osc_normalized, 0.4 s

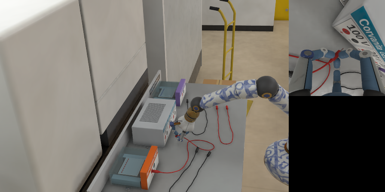R 667 68 48, 44 -15 -88, 14 -96 23, 11, tips 0 -14 132, 11 7 132, -11 7 132. Base. Camera 325 1571 1109, 28 -84 -47, -96 -28 -7

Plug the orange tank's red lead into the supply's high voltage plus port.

[-0.027, -0.228, 0.072, 0.069, -0.081, 0.100, 1.00, 0.000, 0.000, 0.000, 0.000, 0.000, 0.000, 0.000, 0.000, 0.000, 0.000, 0.000, 0.000]
